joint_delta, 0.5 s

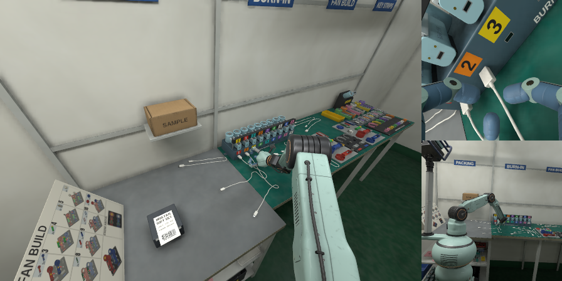R joints 44 61 78 111 46 36, 607 -416 44, 87 2 -49, -48 -10 -87, 29, tips 0 -22 133, 19 11 133, -19 11 132. Torso joints 266. Base. Camera 50 169 731, 71 -38 -59, -47 -88 0

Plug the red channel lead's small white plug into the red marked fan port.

R517443564442543489501t500500500i500500500m500500500 B500500500
